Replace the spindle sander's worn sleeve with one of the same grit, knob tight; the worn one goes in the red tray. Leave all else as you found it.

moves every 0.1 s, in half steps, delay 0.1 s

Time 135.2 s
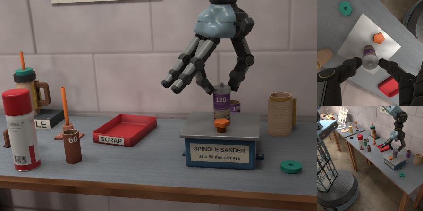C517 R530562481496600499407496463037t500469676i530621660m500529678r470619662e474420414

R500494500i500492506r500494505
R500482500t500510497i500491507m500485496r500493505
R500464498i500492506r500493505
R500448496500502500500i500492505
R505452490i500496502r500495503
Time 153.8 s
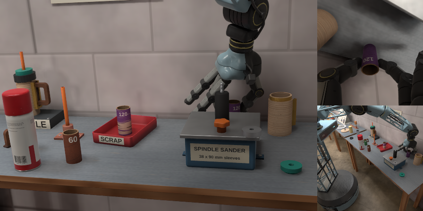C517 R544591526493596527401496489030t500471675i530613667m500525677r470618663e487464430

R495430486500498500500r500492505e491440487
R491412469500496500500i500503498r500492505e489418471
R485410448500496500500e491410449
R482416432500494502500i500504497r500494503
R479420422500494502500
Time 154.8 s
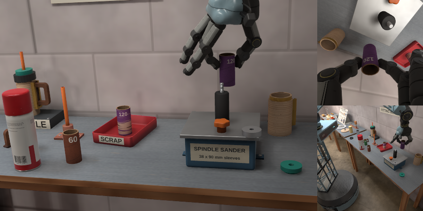C517 R536551499492596527402497482030t500472675i530602674m500525677r470597675e479424404

R478436432500494502500
R483462444
R488500459
R494526475498498502500
R499532490
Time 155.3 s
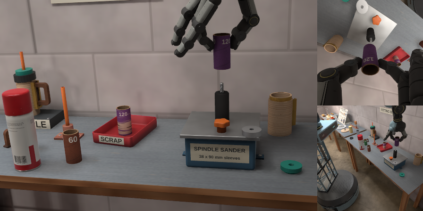C517 R530539482491596527403497478030t500472675i530602674m500525677r470594676e473411389

R498524496
hold
hold
hold
R500514502
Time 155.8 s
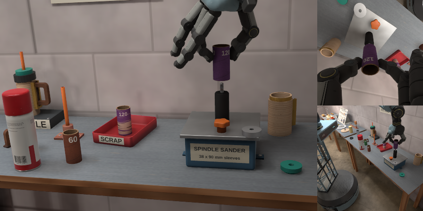C517 R530544480490596526403496477030t500472675i530602674m500525677r470594676e474413389

R502528502
R502534502
R500532500
R500528500
R500522500
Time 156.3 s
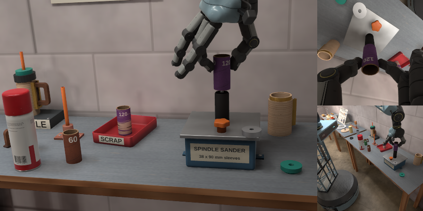C517 R531550481490596526403496477030t500472675i530602674m500525677r470594676e477417390

R500510500
hold
hold
R500512500t500517494m500473490
R500524500t500518494m500472489
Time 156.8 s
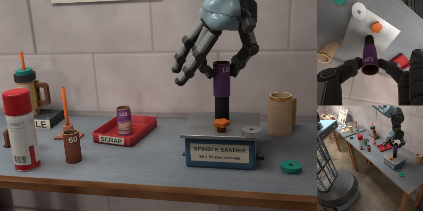C517 R530554481490596526403496477030t500472675i530602674m500525677r470594676e478419391

R500540500
R500550500
R500556500
R500552500
R500540498
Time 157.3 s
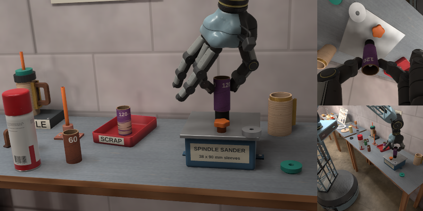C517 R530564481490596526403496477030t500472675i530602674m500525677r470594676e482425392

R500528500
R500520500
R500516500
hold
hold
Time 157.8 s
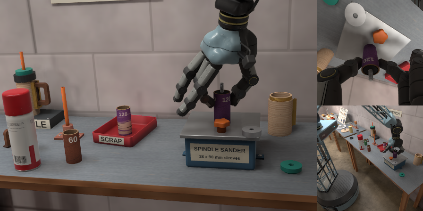C517 R531571481490596526403496477030t500472675i530602674m500526677r470594676e484429393

R500506500500496500500t500509497i500503498m500485495
R500506500500494500500t500499500i500501500m500499500
R500504500500494502500m500500501e502504504
R500504500500494502500m500500501e502504504
R498502502500494500500t500499500m500500499e502504500
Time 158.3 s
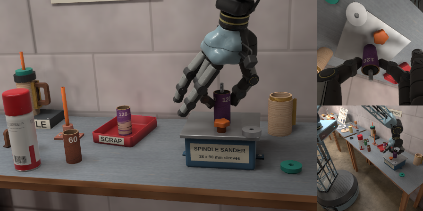C517 R531571480489596526404496474034t500470675i530602674m500528678r470594676e484429393

R498498500500494500500m500500499r500502499
R500496500500494500500t500495500i500505497m500504499r500507497
R502498498500494500500t500490500i500513491m500510500r500516491
R507500489496498500500i500511493r500517490
R516502475492502497500t500494500i500514490m500505500r500516490
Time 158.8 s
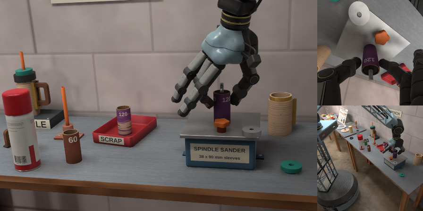C517 R531571480488596525405496469043t500466675i530607671m500532678r470601673e485430393

R530504455482504494500t500498500i500511491r500513491
R540506437475506492500i500509492r500510492
R544506436471506491500i500505496r500508494
R540508441473506491500i500505496r500505496
R528514460480506494500i500505496
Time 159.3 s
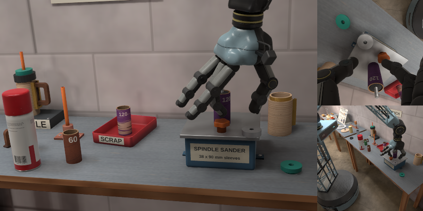C517 R539572467493599509404496473053t500460675i530620661m500537678r470622659e483428399

R512520481488504497500
R503514494r500503497
hold
hold
hold
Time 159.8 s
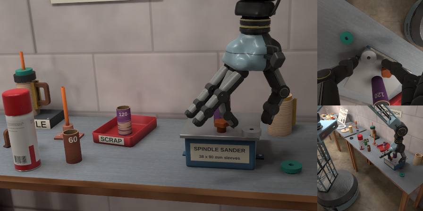C517 R543576462496600499403496476053t500460675i530624657m500537678r470622660e483429404

R502512498
R504522496
R504526498
R502522500
R498512500
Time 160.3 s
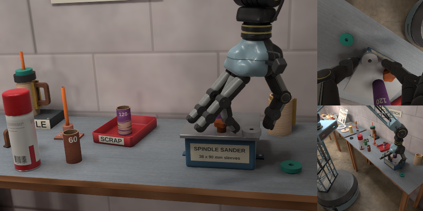C517 R544579461496600499403496476053t500460675i530625657m500537678r470622659e484432404

hold
Rm500500501
Rm500501501
Rt500501500m500500501r500502498
Rt500504500m500496500
hold
Rt500504500m500495500
Rt500504500
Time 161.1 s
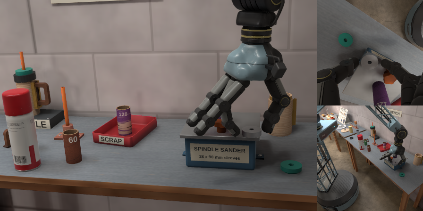C517 R543581461496600499403496476049t500463676i530625657m500535678r470621660e484433404

Rt500504500m500496500
Rt500504500m500496500
Rt500504500m500496500
Rt500504500m500496500
Rt500504500m500496500
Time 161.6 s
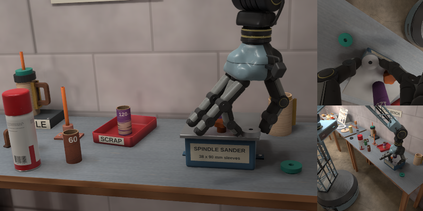C517 R543581461496600499403496476039t500469675i530625657m500531678r470621660e484433404

Rt500504500m500496500
Rt500501500i500499500
Rt500504499i500496503m500491498r500500499
Rt500508498i500493506m500485496r500496503
R502500500i500492506r500493506
R500490500t500510497i500492506m500485496r500494505
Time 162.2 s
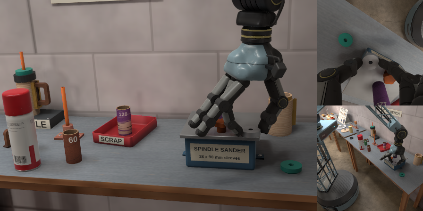C517 R543581461496600499403496476035t500471676i530620661m500529677r470616665e484433404

R500476500i500492506r500495503
R498450504500496500500i500492505r500496503
R493432509500494500500i500492505r500498501
R488426519500494500500i500492505r500501499
R481428528500494500500i500492505
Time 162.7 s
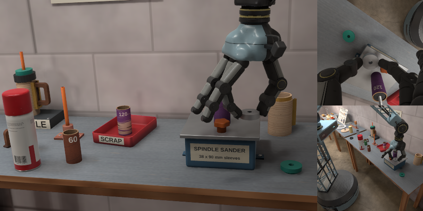C517 R542569463496600499404496473034t500471676i530607670m500529678r470607671e481427403

R474434540500492500500i500492505r500497502
R467440549500490500500i500492504r500495503
R463446555500492502500
R463456555500492502500
R470482543i500498501r500498501
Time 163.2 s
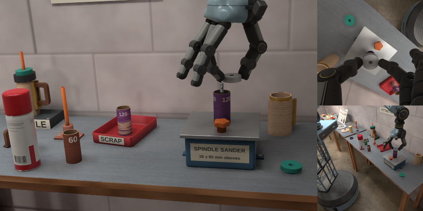C517 R534552475496600499406496466034t500471676i530596676m500529678r470603673e474416406

R479508530500496500500
R488524517
R497524506i500499500r500498501
R500514500
hold
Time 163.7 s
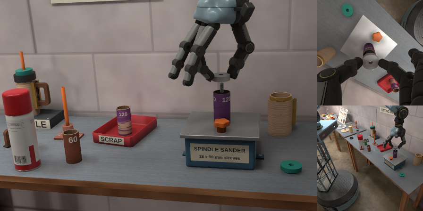C517 R530555481496600499407496463034t500471676i530594676m500529678r470601674e473417410

hold
R500500500
hold
R502502500
R502502500
R502506500
R500508500
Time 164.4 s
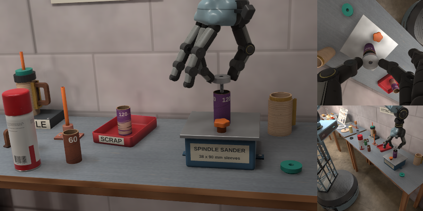C517 R530556481496600499407496463034t500471676i530594676m500529678r470601674e474418411

R500510500
R500510500
R500510500
R500510500
R500510500
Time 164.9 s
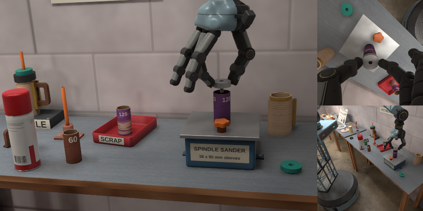C517 R531559481496600499407496463034t500471676i530594676m500529678r470601674e475419411

R500512500
R500512500
R500510500
R500510500
R498510500
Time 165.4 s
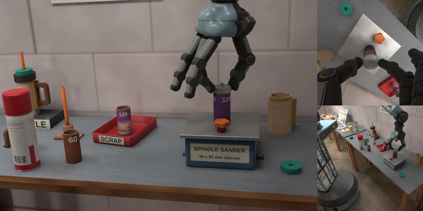C517 R531562481496600499407496464034t500471676i530594676m500529678r470601674e476421412

R500498500
R500498500
hold
hold
hold
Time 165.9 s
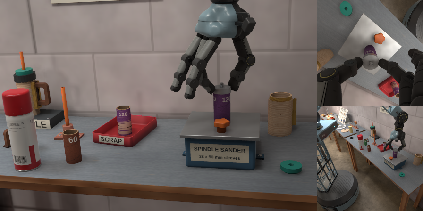C517 R531562481496600499407496463034t500471675i530594676m500529678r470601674e476421412

hold
R498500500500496500500t500507498m500489497r500499500
R498500500500494500500t500502499m500496499
R500500500500494500500t500499500m500501500r500501500
R500500500500494500500r500501500
R500500500500494500500t500499500m500501500
